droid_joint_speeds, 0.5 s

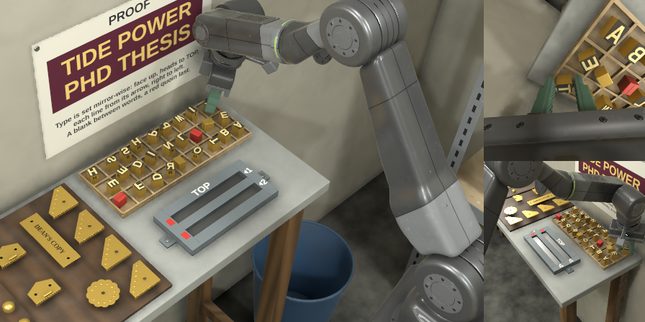R joints 9 49 65 7 57 -42, 681 -147 34, 18 7 -98, -49 87 -3, 27. Torso joints 407. Camera -40 883 1149, 37 -60 -71, -80 -59 8

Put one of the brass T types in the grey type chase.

[0.00, 0.00, 0.00, 0.00, 0.01, 0.00, 1.00, 0.000]
